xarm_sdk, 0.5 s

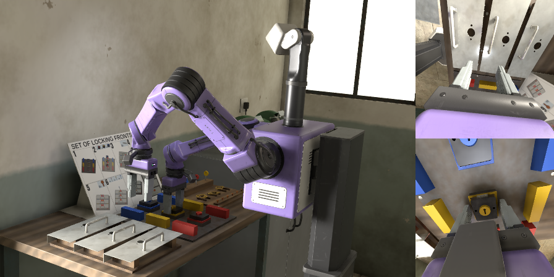R 499 -41 32, 0 0 -100, -2 -100 0, 66. L 450 240 158, 0 0 -100, 100 -4 0, 54. Base. Camera -502 1572 667, 47 -86 -19, -87 -48 6
right.set_servo_cartesian([499.0, -41.4, 32.1, 180.0, 0.2, -1.4])
right.set_gripper_position(600)
left.set_servo_cartesian([450.2, 239.7, 158.5, -179.9, 0.0, 87.6])
left.set_gripper_position(487)
base.move(0.0, 0.0, 0.0)

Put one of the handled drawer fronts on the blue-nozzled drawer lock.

right.set_servo_cartesian([498.1, -44.3, 57.9, 180.0, 0.3, -1.4])
left.set_servo_cartesian([472.6, 241.7, 145.0, -179.9, 0.0, 87.6])
left.set_gripper_position(324)
